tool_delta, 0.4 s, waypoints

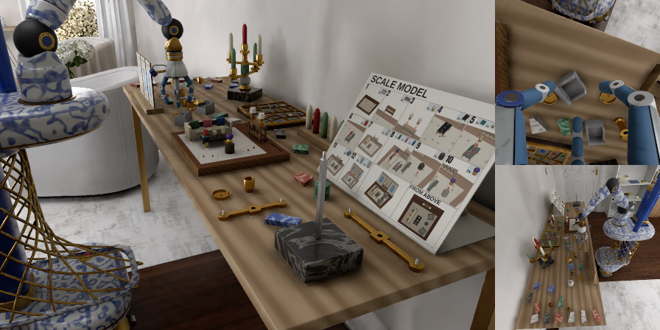R -260 382 1460, 0 100 0, -18 0 98, 76, tips 0 -46 146, 39 23 146, -40 23 146. Base. Camera 1231, 0 40 92, 100 0 0

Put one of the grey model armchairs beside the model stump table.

R500500550500500494501t500500500i500500500m500500500 B500500500
